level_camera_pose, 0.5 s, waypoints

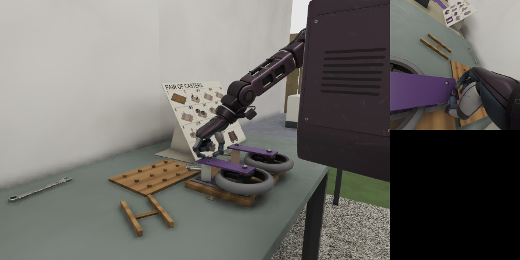R 41 232 716, 1 100 0, -96 1 -27, 11, tips 15 23 90, 14 56 92, 6 37 62, -8 33 55, -18 33 49. Base. Camera 307, 0 21 98, 100 -1 0
R510558429501600500404501473011t500500500i500500500m500500500r500500500l500500500 B500500500

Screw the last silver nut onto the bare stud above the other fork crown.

R510558429500600501436501423011t500499500i501500500m500500499l500500501
